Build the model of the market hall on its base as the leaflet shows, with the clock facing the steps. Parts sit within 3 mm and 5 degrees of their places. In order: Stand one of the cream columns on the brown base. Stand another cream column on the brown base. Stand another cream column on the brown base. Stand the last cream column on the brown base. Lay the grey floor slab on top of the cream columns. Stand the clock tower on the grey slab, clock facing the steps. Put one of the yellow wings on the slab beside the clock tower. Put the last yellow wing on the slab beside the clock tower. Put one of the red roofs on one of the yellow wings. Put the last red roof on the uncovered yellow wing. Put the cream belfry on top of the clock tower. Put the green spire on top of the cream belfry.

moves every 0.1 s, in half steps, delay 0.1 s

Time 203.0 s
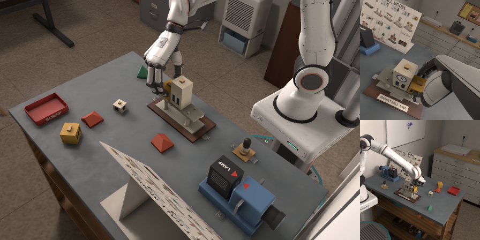C547 R500683462517597483428501430049t521530677i534600678m509601678r485561579l469559572e596575470

Rt500499500i500502500m500502500
Rt500498500i500502500m500502500
Rt500498500i500503500m500503500
Rt500494500i500507500m500507500r500498505l501498503
Rl500498504
Ri500504500r501496506l501497508
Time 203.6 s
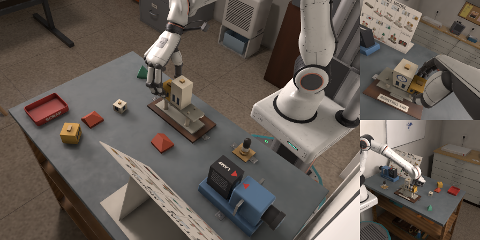C547 R500684462517597483428501430060t521525677i534607678m509607678r486559582l469558574e596575470

Rt501499500r500499508l501499505
Rl501500504
Rr500501505l501500502
Rr500500503l500500502
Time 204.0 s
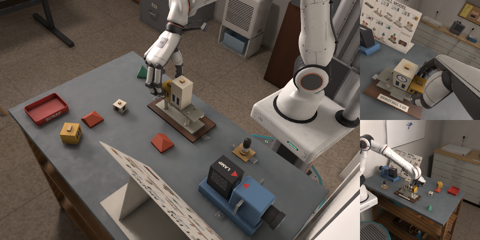C547 R500684462517597483428501430064t521523677i534609678m509609678r486557591l469557581e596575470

Rl500500502
Rr500500502l500500502
Rr500500501l501499501
R500486500l501499501
R502464500
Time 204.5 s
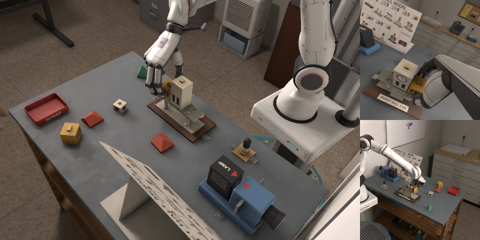C547 R500683462517597483428501430064t521523677i534609678m509609678r486557594l470556584e596575470

R492442501502508502500
R476432500505518505500
R451444501505522505500
R422474502505522505500
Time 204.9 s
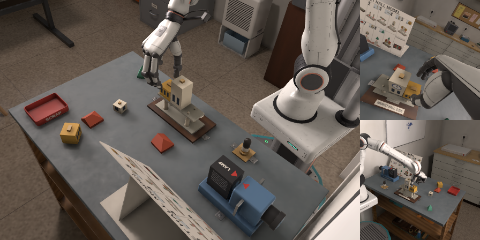C547 R496671462513598484422500437064t521523677i534609678m509609678r486557594l470555584e601573468

R402502502506522503500
R398514502506520503500
R399516498505520505500
R400514490505520507500
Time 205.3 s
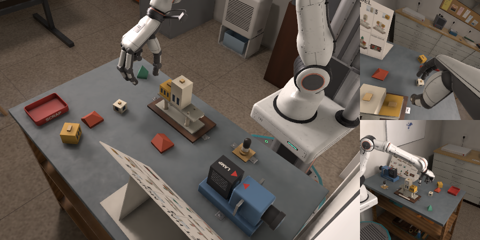C547 R475671463510598486413502450064t521523677i534609678m509609678r486557594l470555584e592577469

R402510480507520507500
R404508470507522507500
R406502458507522507500
R412496445507522505500
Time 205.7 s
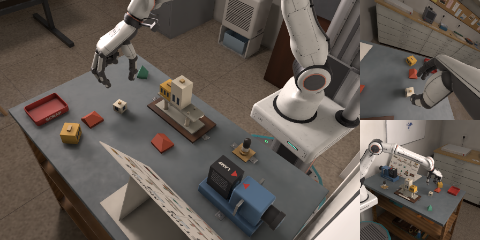C547 R453673459506599489407502464064t521523677i534609678m509609678r486557594l470555584e579583468

R420492437507520505500
R424490427507520505500
R431490422507520505500
R434492417507520505500
